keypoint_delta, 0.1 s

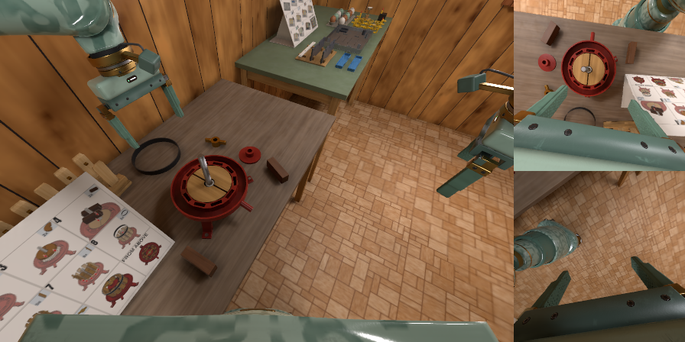R 376 307 234, -1 100 1, 72 0 69, 110. L -218 299 350, 17 98 -9, -60 3 -80, 110. Base. Camera 630, 0 80 60, 100 0 0

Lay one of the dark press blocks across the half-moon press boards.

R500500500 L511533477476502512512501478 B500500500
